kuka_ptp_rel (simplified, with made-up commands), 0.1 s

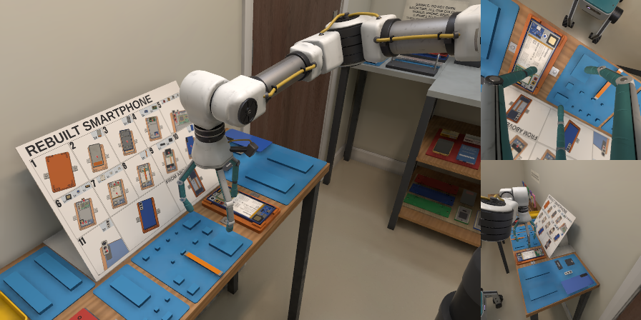R joints 76 22 -94 101 74 -89 -6, 535 -9 55, 0 -9 -100, 6 99 -9, 113, tips 0 -63 200, 55 31 200, -54 31 200. Torso joints 421. Base. Camera 149 524 612, 44 -72 -54, -85 -53 1

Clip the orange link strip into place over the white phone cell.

PTP_REL {A1 0.10, A2 -0.78, A3 -0.38, A4 0.10, A5 0.06, A6 0.10, A7 0.94}
GRIP(113.4)
